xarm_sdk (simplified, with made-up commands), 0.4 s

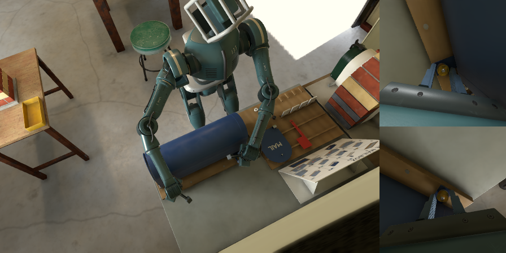R 470 -461 792, -29 0 -96, 66 -72 -21, 34. L 473 -71 792, -29 0 -96, -82 51 25, 34. Base. Camera 825 -420 2023, -47 13 -87, 42 90 -9
right.set_servo_cartesian([469.6, -461.1, 792.0, -167.8, 12.0, 45.2])
right.set_gripper_position(262)
left.set_servo_cartesian([473.1, -70.6, 792.2, 165.4, -8.7, -119.3])
left.set_gripper_position(260)
base.move(0.0, 0.0, 0.0)

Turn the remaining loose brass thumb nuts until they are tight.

right.set_servo_cartesian([469.7, -461.1, 791.9, -169.2, 13.5, 38.4])
right.set_gripper_position(185)
left.set_servo_cartesian([473.1, -70.6, 792.1, 166.3, -10.4, -126.5])
left.set_gripper_position(183)
base.move(0.0, 0.1, 0.0)
